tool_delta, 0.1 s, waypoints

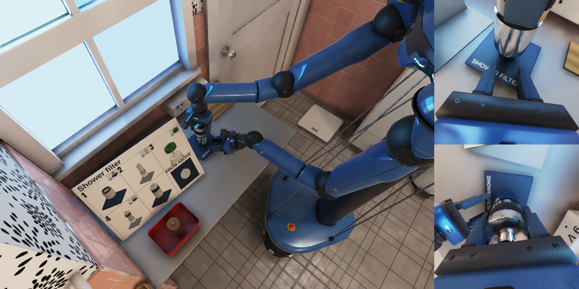R -72 906 622, 0 100 0, -92 0 40, 60. L -19 1002 604, -75 61 28, 35 0 94, 40. Base. Camera 1034, 0 86 52, 100 0 0

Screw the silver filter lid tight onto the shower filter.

R500501502500500502506 L495499503501499500500 B500500500
